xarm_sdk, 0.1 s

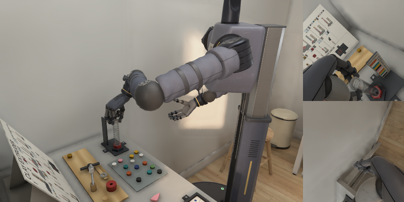R 272 -201 95, 94 32 11, 20 -25 -95, 96, tips 15 -12 123, 21 106 124, 4 106 125, -13 107 122, -28 104 102. L 532 116 159, 0 0 -100, -86 -51 0, 21, tips 15 -28 124, 24 -65 126, 6 -63 125, -10 -40 65, -21 -39 59. Base. Camera 279 1027 638, 9 -92 -38, -100 -10 0
right.set_servo_cartesian([272.3, -201.3, 95.5, -83.1, -17.2, -73.5])
right.set_gripper_position(850)
right.move_thumb(15.0, -12.0, 123.1)
right.move_index(21.1, 105.7, 124.2)
right.move_middle(4.0, 106.3, 125.3)
right.move_ring(-12.5, 106.7, 121.6)
right.move_little(-28.1, 104.4, 102.2)
left.set_servo_cartesian([532.0, 116.4, 158.8, 179.9, 0.1, -59.5])
left.set_gripper_position(188)
left.move_thumb(15.0, -27.9, 124.3)
left.move_index(24.1, -65.4, 125.7)
left.move_middle(5.9, -62.8, 124.9)
left.move_ring(-9.6, -39.9, 65.2)
left.move_little(-21.2, -39.4, 58.6)
base.move(0.0, 0.0, 0.0)

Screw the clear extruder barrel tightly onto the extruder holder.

right.set_servo_cartesian([272.1, -201.3, 95.5, -83.1, -17.2, -73.5])
right.move_thumb(14.9, -12.0, 123.1)
left.set_servo_cartesian([532.4, 116.4, 158.7, 179.9, 0.1, -70.5])
left.set_gripper_position(46)
left.move_thumb(16.0, -39.3, 121.5)
left.move_index(23.2, -60.1, 124.3)
left.move_middle(5.7, -58.7, 123.6)
left.move_ring(-9.6, -39.9, 62.6)
left.move_little(-20.6, -39.5, 56.0)
base.move(-0.3, 0.0, 0.0)
